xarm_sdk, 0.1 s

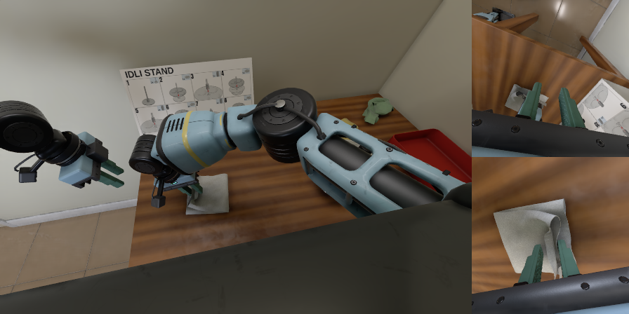R 440 63 28, -3 -32 -95, 10 94 -32, 25. L 457 241 144, 5 -25 -97, 99 16 1, 30. Base. Camera 156 -14 562, 58 -12 -80, -20 -98 0
right.set_servo_cartesian([439.6, 62.9, 28.5, -161.2, 0.2, 173.7])
right.set_gripper_position(195)
left.set_servo_cartesian([456.9, 240.9, 144.1, 179.3, 14.9, 98.8])
left.set_gripper_position(229)
base.move(0.0, 0.0, 0.0)

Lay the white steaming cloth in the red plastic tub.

right.set_servo_cartesian([440.0, 70.6, 29.7, -162.0, 0.0, 174.1])
right.set_gripper_position(215)
left.set_servo_cartesian([457.0, 240.7, 144.0, 179.3, 14.9, 98.8])
base.move(0.0, -0.2, 0.0)
